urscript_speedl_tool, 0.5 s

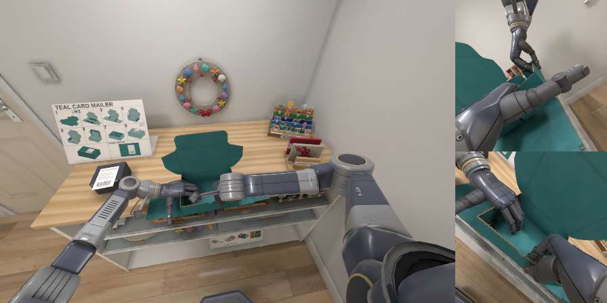R -30 565 325, 1 99 -11, -29 11 95, 0, tips 16 39 124, 23 52 126, 4 51 125, -13 49 122, -28 49 109. L -164 618 365, 46 88 10, -87 47 -15, 62, tips 123 -19 41, 21 -96 125, 3 -96 125, -13 -91 122, -33 -91 108. Base. Camera 1430, 0 67 74, 100 0 0

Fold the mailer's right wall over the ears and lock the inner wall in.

speedl(in_tool([0.000, 0.000, 0.000, 0.00, 0.00, 0.00]), a=5) # right
rq_move(255) # right
set_thumb([0.000, 0.000, 0.000]) # right
set_index([0.000, 0.000, 0.000]) # right
set_middle([0.000, 0.000, 0.000]) # right
set_ring([0.000, 0.000, 0.000]) # right
set_little([0.000, 0.000, 0.000]) # right
speedl(in_tool([0.001, 0.002, 0.003, 0.00, 0.00, 0.00]), a=5) # left
rq_move(132) # left
set_thumb([0.000, 0.000, 0.000]) # left
set_index([0.002, 0.008, 0.000]) # left
set_middle([0.005, 0.014, 0.002]) # left
set_ring([0.000, 0.000, 0.000]) # left
set_little([0.002, 0.015, 0.004]) # left
set_base([0.000, 0.000, 0.000])
